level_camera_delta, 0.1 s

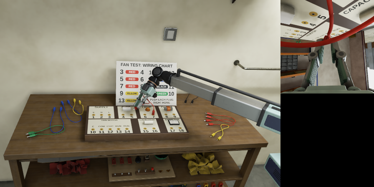R 53 760 1219, -50 68 -53, 73 1 -68, 14. Base. Camera 884, 4 49 87, 100 -9 0

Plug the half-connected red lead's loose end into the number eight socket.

R536469503528478479486 B500500500
